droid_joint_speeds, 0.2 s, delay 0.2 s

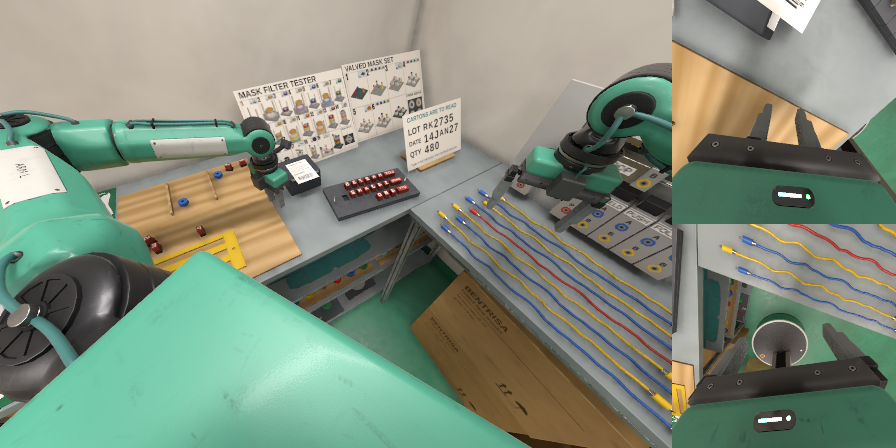R joints 98 37 -84 103 -82 99 -112, 560 -141 232, 0 0 -100, 0 -100 0, 110. L joints 105 81 -115 118 87 -80 27, 455 439 73, 0 0 -100, -18 -98 0, 35. Torso joints 627. Base. Head 29 51. Camera 121 39 562, 55 31 -78, 49 -87 0

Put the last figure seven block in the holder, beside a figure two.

[0.00, 0.00, 0.00, 0.00, 0.00, 0.00, 0.00, 0.00, -0.07, 0.28, 0.14, -0.40, 0.04, -0.04, -0.15, 0.68, 0.000, 0.000, 0.000, 0.00, 0.00, 0.00]
